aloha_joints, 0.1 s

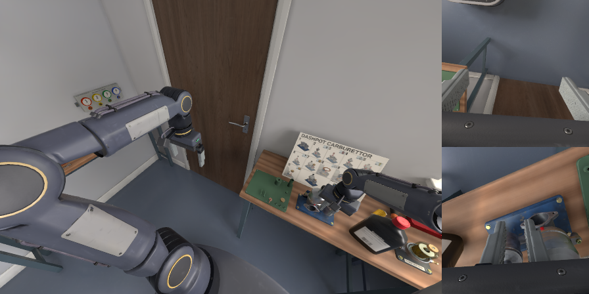R joints 6 34 6 96 -30 53 39, 491 -242 121, 1 0 -100, 37 93 0, 22. L joints -7 -7 -8 102 -21 85 1, 330 314 338, 0 0 -100, 0 100 0, 110. Torso joints 526. Base. Camera 46 37 742, 66 32 -68, 44 -90 0
[-0.123, -0.124, -0.132, 1.777, -0.368, 1.492, 0.023, 1.00, 0.103, 0.594, 0.098, 1.675, -0.516, 0.926, 0.680, 0.20, 0.526, 0.000, 0.000, 0.000]

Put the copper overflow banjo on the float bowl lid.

[-0.123, -0.125, -0.132, 1.778, -0.368, 1.491, 0.023, 1.00, 0.023, 0.659, 0.118, 1.696, -0.555, 0.888, 0.685, 0.20, 0.526, 0.000, 0.000, 0.000]
